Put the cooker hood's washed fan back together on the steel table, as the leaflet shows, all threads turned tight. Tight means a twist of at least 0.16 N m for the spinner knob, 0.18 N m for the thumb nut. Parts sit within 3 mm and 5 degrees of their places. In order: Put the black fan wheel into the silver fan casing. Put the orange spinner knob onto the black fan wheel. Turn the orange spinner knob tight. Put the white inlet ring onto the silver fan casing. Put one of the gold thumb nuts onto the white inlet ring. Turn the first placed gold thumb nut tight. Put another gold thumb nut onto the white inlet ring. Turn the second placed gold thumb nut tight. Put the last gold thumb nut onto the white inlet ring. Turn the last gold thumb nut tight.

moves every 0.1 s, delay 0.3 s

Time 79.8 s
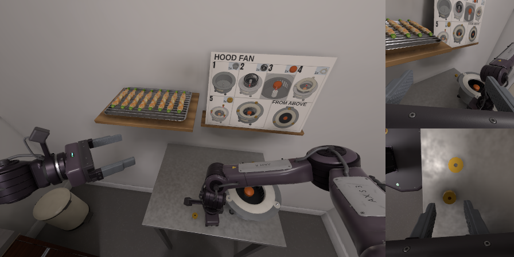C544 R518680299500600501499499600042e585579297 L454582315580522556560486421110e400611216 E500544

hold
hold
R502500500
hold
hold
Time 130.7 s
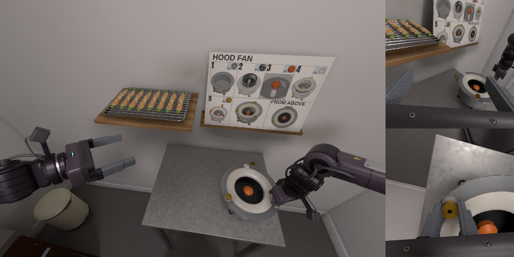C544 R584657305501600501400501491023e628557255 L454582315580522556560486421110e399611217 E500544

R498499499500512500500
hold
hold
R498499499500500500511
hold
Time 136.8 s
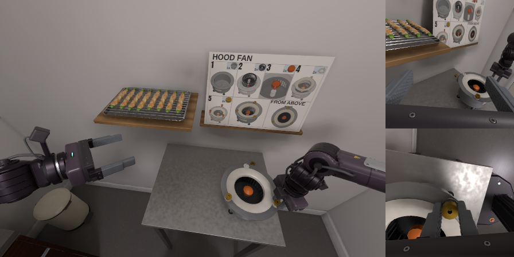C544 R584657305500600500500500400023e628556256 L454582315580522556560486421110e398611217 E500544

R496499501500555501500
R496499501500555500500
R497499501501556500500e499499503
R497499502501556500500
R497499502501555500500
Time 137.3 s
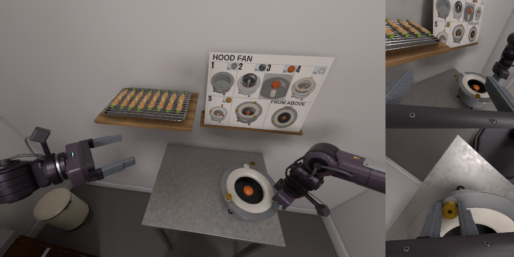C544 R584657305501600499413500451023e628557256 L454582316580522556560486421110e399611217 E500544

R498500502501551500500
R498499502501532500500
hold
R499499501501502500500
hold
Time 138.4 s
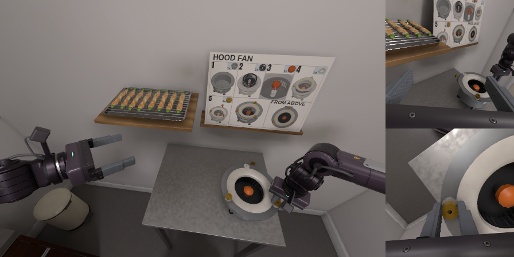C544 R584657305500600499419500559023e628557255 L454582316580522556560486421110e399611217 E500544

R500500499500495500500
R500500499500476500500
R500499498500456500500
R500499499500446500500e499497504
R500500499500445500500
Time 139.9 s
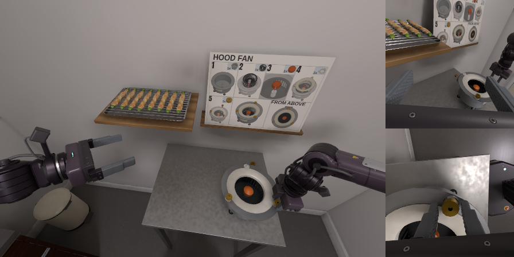C544 R583657305500600500496500400034e628556256 L454582315580522556560486421110e399611216 E500544

R500499499501444500500
R499498499501445500500
R499499499500445500500
R500500499500444500500e499497504
R500500499500444500500
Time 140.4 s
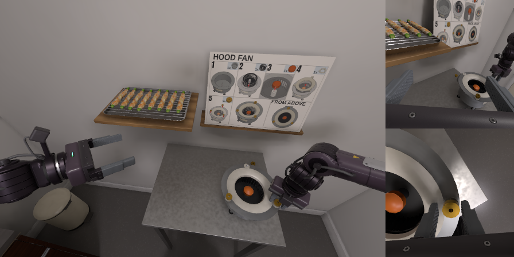C544 R584657305500600500585500447034e628555256 L454582315580522556560486421110e399611217 E500544

R500499499500445500500
R500499499500445500500
R500499499500445500500e499497503
R500499499500445500500
R500499499500445501500
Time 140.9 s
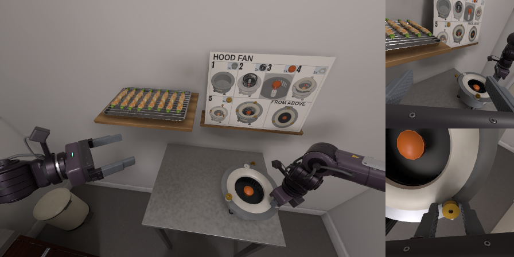C544 R584657305500600500588500548034e628554257 L454582315580522556560486421110e399611217 E500544

R500500498500445501500
R500500499500449500466e499497504
R499499499500468500500
R499499499500489500500
hold
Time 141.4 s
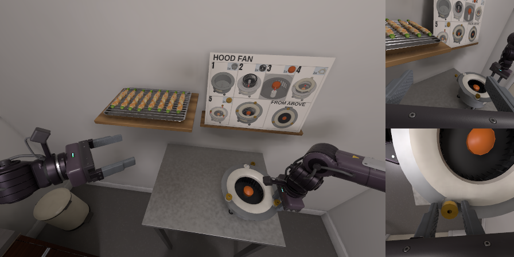C544 R584657305500600500512500599034e628554257 L454583315580522556560486421110e399611216 E500544

R500499499
R500499500501500500500
hold
hold
R500499500500523500500
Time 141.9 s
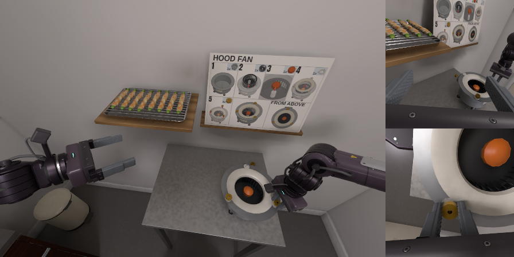C544 R583658305500600499483501599023e628553258 L454583315580522556560486421110e399611216 E500544

R500499500500547500500
R500499500501555500500
R500499499500555499500e500500501 Le498500501
R500499499500555499500
R500499498500556500500
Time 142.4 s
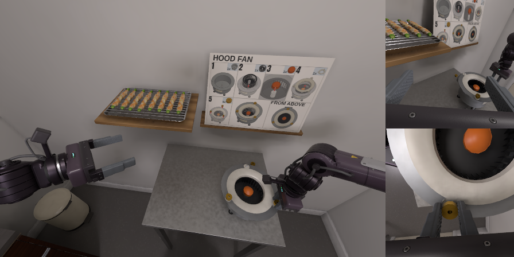C544 R583658305500600500518501598023e628554257 L454583315580522556560486421110e399611216 E500544

R499499498500556500500
R499499498500555500500e500500502
R499499498500555500500
R498499498500556499500
R498499498500556499500
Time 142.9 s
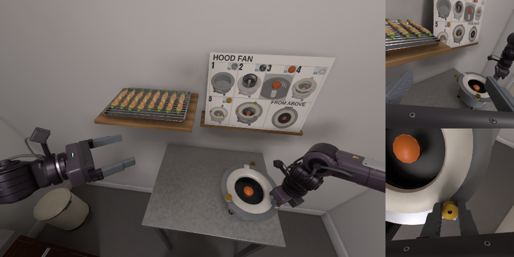C544 R584657305500600500597500523023e628555256 L454583315580522556560486421110e399611216 E500544

R497499498500555500500
R497499498500555500500e499499504
R496499498500555500500
R496499498500555500500
R496499499500555500500
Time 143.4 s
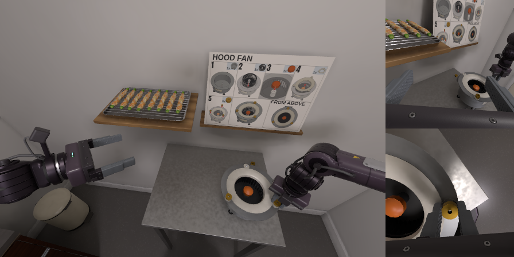C544 R584657305500600500575500434023e628555256 L454582315580522556560486421110e398611216 E500544

R496499499500555500500
R496499499500555500500
R496499500500556501500e499499503
R496499500500555501500
R496499501500555500500
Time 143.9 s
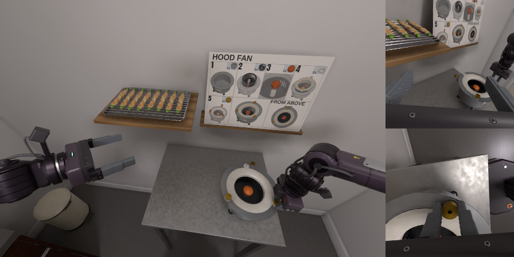C544 R584657305500600500479500402023e628556256 L454582315580522556560486421110e398611217 E500544

R496499501500555500500
R497499501501556500500
R497499502501556500500
R497499502501555500500
R498499502501551500500e500498502
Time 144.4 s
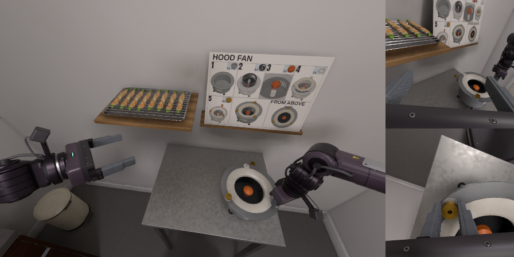C544 R584657305500600499405500470023e628557256 L454582316580522556560486421110e398611217 E500544

R498499502501532500500
R499499502501511500500
hold
hold
R499499501501500500511
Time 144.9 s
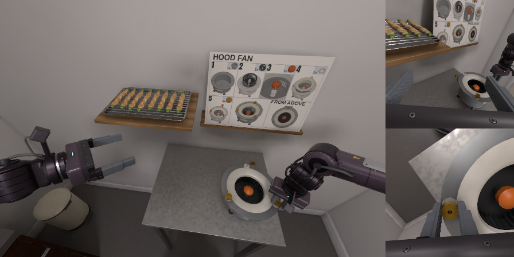C544 R584657305500600499417500556023e628557256 L454582316580522556560486421110e399611217 E500544

hold
hold
hold
R499499499500487500500
R500499499500465500500
R500500499501449500500
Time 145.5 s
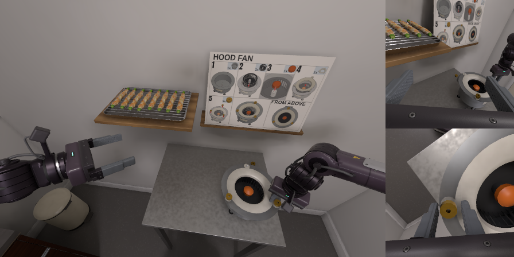C544 R584657305500600500419500558034e628557256 L454582315580522556560486421110e399611217 E500544

R500500499501445500500
R500499499500445500500
R500499499500444500500e498497505
R499500499500444500500
R499499499500445500500
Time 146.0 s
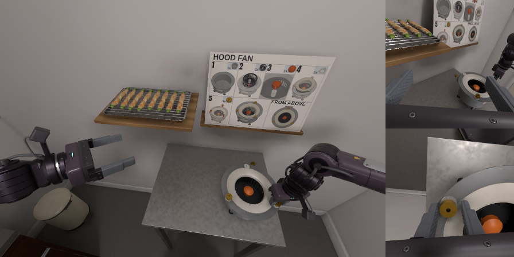C544 R583657305500600500400500495034e628557255 L454582315580522556560486421110e399611217 E500544

R500499498500445500500
R500499499501444500500
R500500499501444500500
R500500499500445500500e499497504
R500499499500445500500
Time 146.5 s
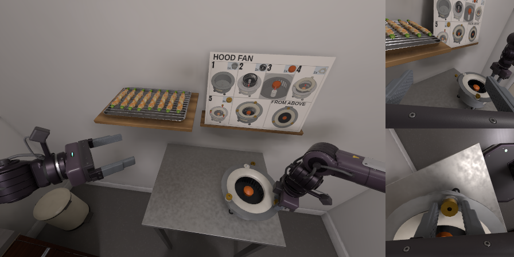C544 R583657305500600499465499406034e628556256 L454582315580522556560486421110e399611216 E500544

R500499499501445500500
R500500498500445500500
R499499499500444500500e499498504
R499499499500445500500
R500499499501445500500
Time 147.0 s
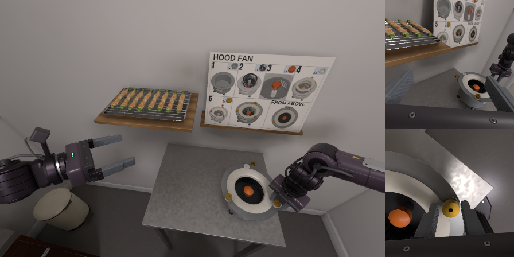C544 R584657305500600500556500417034e628556256 L454583315580522556560486421110e399611216 E500544

R500499499501444500500e499497502
R500499499500445500500
R499499499500445500500
R500500499500445500500
R500500499500445500500
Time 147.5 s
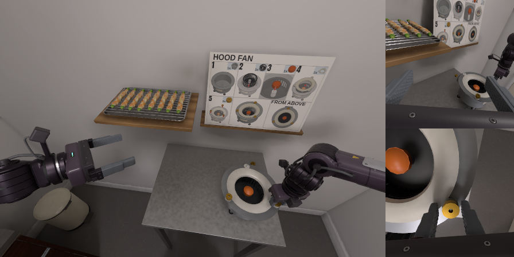C544 R583657305500600500598500519034e628554257 L454582315580522556560486421110e399611216 E500544

R500499499500444500500e500497503
R500499499500444500500
R500499499500445500500
R500500498500457500466
R499499498500479500500
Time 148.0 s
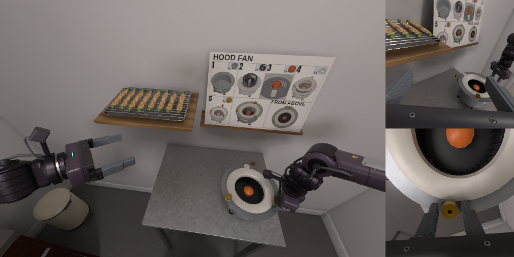C544 R583657305500600500532500595034e628554257 L454582315580522556560486421110e399611216 E500544

R499499499
hold
hold
hold
hold
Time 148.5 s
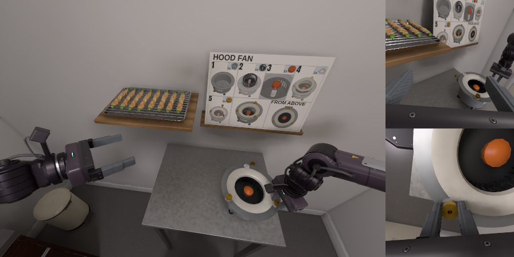C544 R583657305500600500483500598023e628553257 L454582315580522556560486421110e399611217 E500544

hold
R500500500500524500500e499499503
R500500500500547500500
R500500500500555500500
R500500499500556500500
R500500499500556500500e500500501
R500500498500555500500 Le499501502
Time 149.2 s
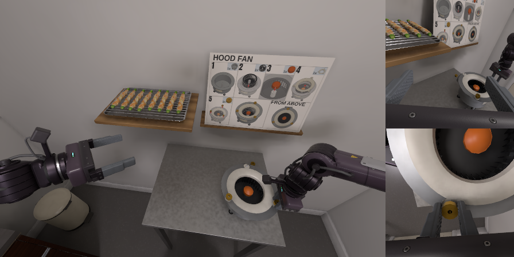C544 R583657305500600500528500596023e628554258 L454583315580522556560486421110e399611217 E500544

R499500498500555500500e501501501
R499500498500556500500
R499500498500555500500
R498500497500555500500
R498500497500556500500e499500503
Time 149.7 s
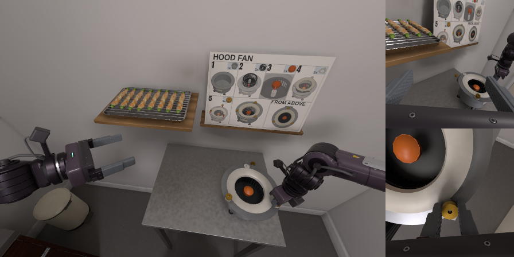C544 R584657305500600500597500523023e628554257 L454582315580522556560486421110e399611216 E500544

R497500498500555500500
R497500498500555500500
R496500498500555500500
R496500498500555500500
R496500499500555500500
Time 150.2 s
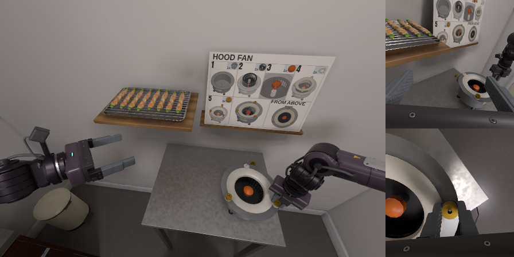C544 R584657305500600500568500426023e628555256 L454582315580522556560486421110e398611217 E500544

R496500499500555500500e499498505
R496500499500556501500
R496500500500556501500
R496500500500555501500
R496500501500555500500
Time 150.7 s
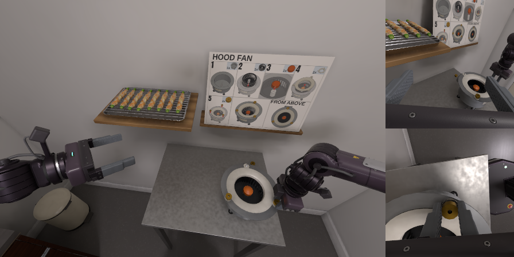C544 R584657305501600500469500405023e628556256 L454582315580522556560486421110e398611217 E500544

R496500501500555500500
R497500502501555501500
R497500502501556500500e500499502
R497500502501556500500
R498500502501551500500
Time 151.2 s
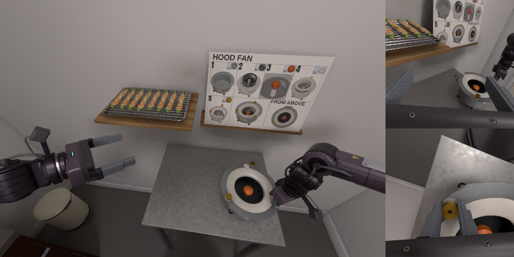C544 R584657305501600499402500480023e628557256 L454582316580522556560486421110e398611217 E500544

R498500502501531500500
R499500502501511500500
hold
hold
R499500502501500500511
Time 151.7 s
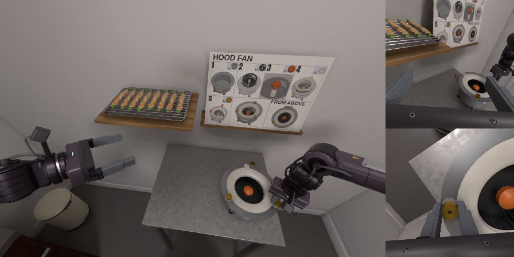C544 R584657305500600499418500557023e628557256 L454582316580522556560486421110e399611217 E500544

hold
hold
hold
hold
hold
R500499497500495500500
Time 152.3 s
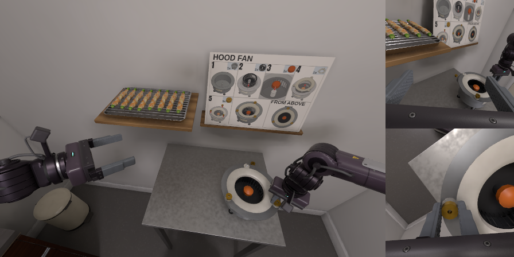C544 R584657305500600499419500559024e628557256 L454582316580522556560486421110e399611217 E500544

R500499498500476500500
R500499499500455500500
R500499499500446500500
R499499499501444500500e499496503
R499499499501443500500
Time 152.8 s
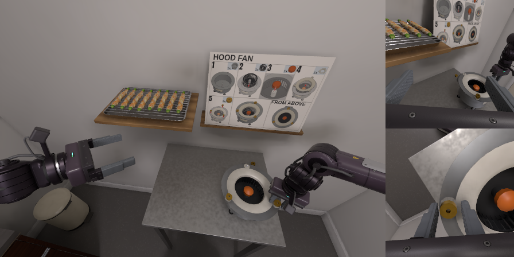C544 R584657305500600499414500552034e628557256 L454582315580522556560486421110e399611216 E500544

R500499499500444500500
R500500498500444500500
R500500499500444500500
R500499499500444500500
R500499499500444500500e499496504
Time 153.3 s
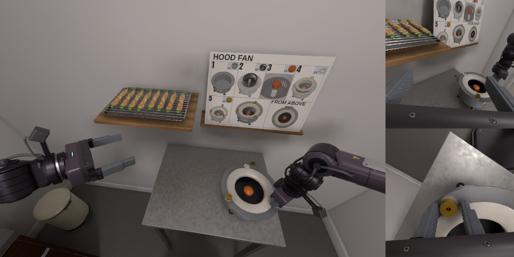C544 R583657305500600500412500453034e628556256 L454582315580522556560486421110e399611217 E500544

R499500499500444500500
R499499499501444500500
R500499499500444500500
R500499499500444500500
R500500499500444500500
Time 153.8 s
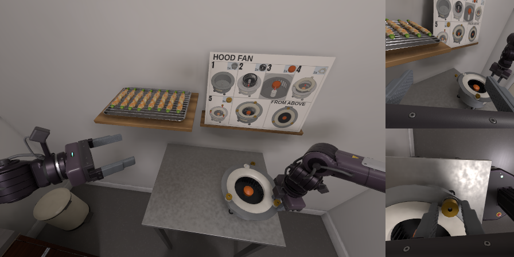C544 R583657305500600500509500400034e628555257 L454582315580522556560486421110e399611217 E500544

R500500499500444500500e500496503
R500499499500444500500
R499499499501444501500
R499499499500444501500
R500499499500444500500
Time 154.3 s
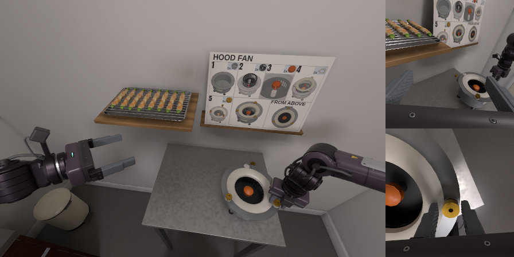C544 R583658305500600500592499460034e628555257 L454582315580522556560486421110e399611216 E500544

R500500499501443500500e499496504
R500500499500448500466
R500499499500468500500
R500499498500489500500
hold
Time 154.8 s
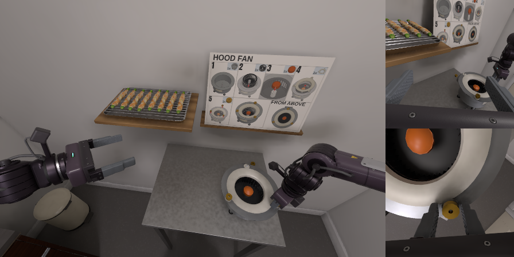C544 R583658305500600500579500562034e628554257 L454582315580522556560486421110e399611216 E500544

R500499499
hold
hold
hold
R499499499500523500500
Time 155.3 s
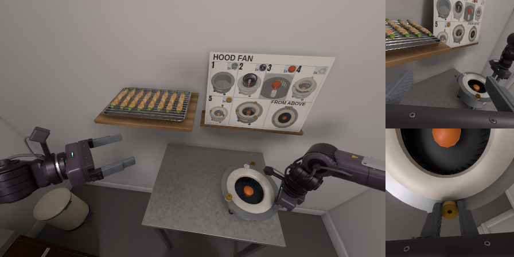C544 R583657305500600500558500581023e628553257 L454582315580522556560486421110e399611216 E500544

R499499499500546500500
R499499498500553500500
R499499498500554500500
R499499498500554500500
R498499498500554500500e500499503
R498499498500554500500
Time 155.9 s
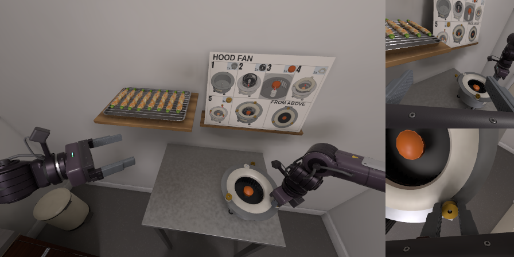C544 R583657305500600500595500530023e628554257 L454582315580522556560486421110e399611216 E500544

R497499498500554500500
R497499498500554500500
R497499498500554500500
R497499498500554500500
R496499499500554500500e499498505
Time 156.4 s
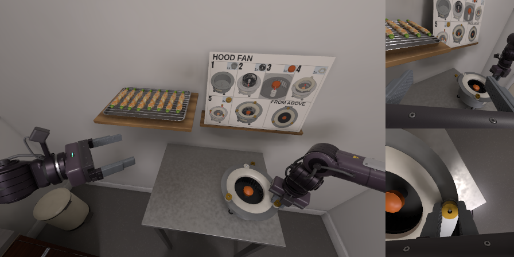C544 R584657305500600500575500434023e628555256 L454582315580522556560486421110e398611216 E500544

R496499499500554500500
R496499499500554500500
R496499500500554500500
R496499500500554500500
R496499500500554500500
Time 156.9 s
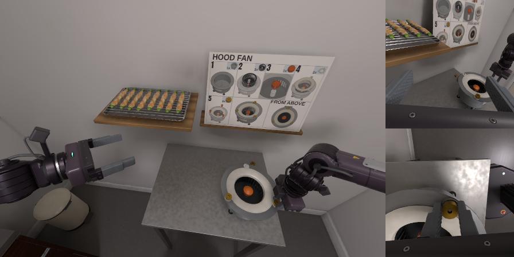C544 R584657305500600500481500402023e628555256 L454582315580522556560486421110e398611217 E500544

R497499501500554500500
R497499501501554500500e500499502
R497499501501555500500
R497499501501556501500
R498499500501552501500
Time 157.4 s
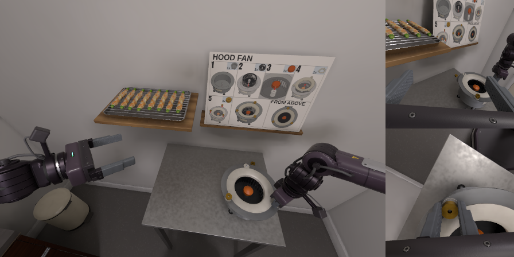C544 R584657305501600499407500464023e628557256 L454582315580522556560486421110e398611217 E500544

R497499499500533500500
R497499499500513500500
hold
hold
R498499499500499501510
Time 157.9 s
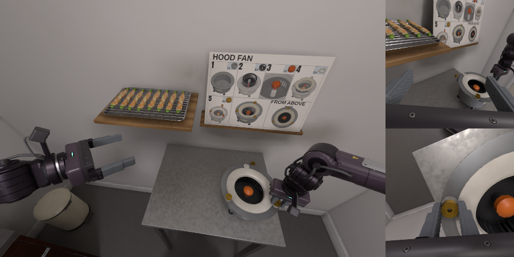C544 R584657305500600499408501540024e628557256 L454582315580522556560486421110e398611217 E500544

hold
hold
hold
hold
hold
hold
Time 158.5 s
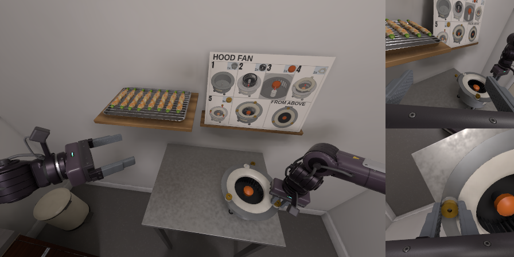C544 R584657305500600499410500543030e628557255 L454582315580522556560486421110e399611217 E500544

R500500500
hold
hold
hold
R500489500501494500500
R502481502502485499500
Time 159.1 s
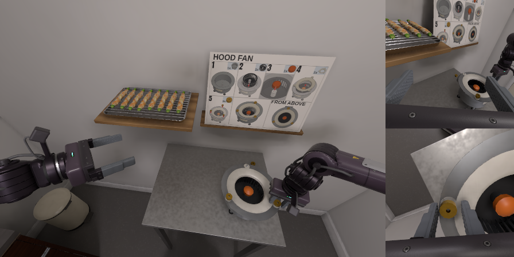C544 R583657305500600499409500542034e628557256 L454582315580522556560486421110e399611217 E500544

R506483509505471498500
R510490517508459496500
R514494523509453493500
R516497526510452490503e501495498
R516499527510453488500e502496496
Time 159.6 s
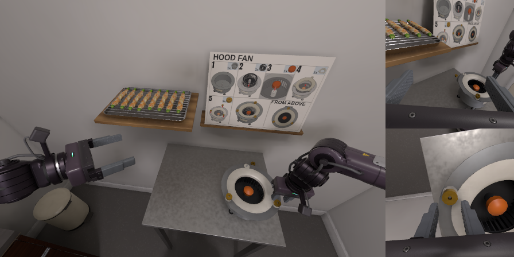C544 R585651309501600505401500511034e629556253 L454582315580522556560486421110e399611217 E500544

R515500528510453487500
R515503525509453485500
R514503526509454484500
R511506525508454484500
R509508525507454484503
